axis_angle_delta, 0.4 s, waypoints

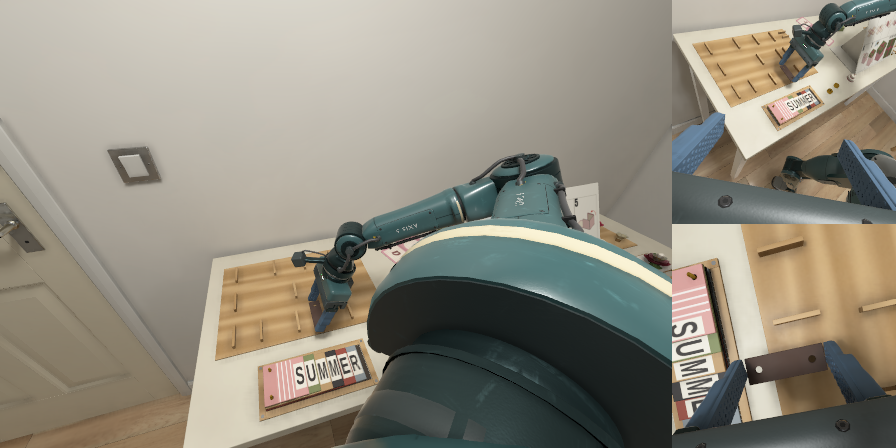R 349 -341 58, 23 30 -93, 80 -60 0, 75. L 345 49 337, 3 -79 -61, -98 -15 14, 110. Base. Camera 83 -70 570, 50 -65 -57, -79 -61 0

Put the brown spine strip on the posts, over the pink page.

right position: -2.6 10.5 -0.3; rotation: 0.00 0.00 1.00 0.5; gripper: 6.5
left position: 0.0 0.0 0.0
base: 0.0 0.0 0.0
